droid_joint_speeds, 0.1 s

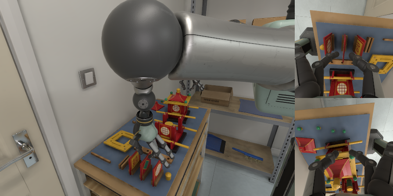R joints 120 59 -126 114 -75 9 -39, 471 -344 192, 1 0 -100, -100 0 -1, 26, tips 0 -23 145, 23 102 129, 0 21 147, -23 103 129. L joints 109 53 -126 120 -66 -2 -26, 448 280 123, 3 0 -100, 100 1 3, 25, tips 0 23 145, 23 -102 129, 0 -20 147, -23 -102 129. Torso joints 791. Base. Camera 188 670 556, 48 -79 -39, -86 -51 -5

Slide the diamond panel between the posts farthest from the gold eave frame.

[0.01, 0.00, 0.01, 0.01, -0.01, 0.01, 0.01, 0.80, 0.000, 0.000, 0.000, 0.000, 0.000, 0.000, 0.000, 0.000, 0.000, 0.000, 0.000, 0.000, -0.26, 0.03, 0.13, -0.07, 0.00, -0.14, -0.11, 0.88, 0.000, -0.023, 0.000, 0.000, 0.000, 0.000, 0.000, 0.030, 0.000, 0.000, 0.000, 0.000, -0.006, 0.000, 0.000, 0.00]
